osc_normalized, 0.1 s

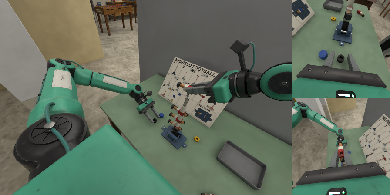R 451 140 356, 7 81 -59, 100 -8 1, 18. L 459 292 33, -3 -81 -59, -100 4 0, 43. Base. Camera 116 57 606, 54 48 -69, 66 -75 0

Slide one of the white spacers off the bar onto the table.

[-0.029, -0.066, -0.002, 0.000, 0.000, 0.000, 0.74, 0.000, -0.025, 0.124, 0.000, 0.000, 0.000, 0.31, 0.000, 0.000, 0.000]
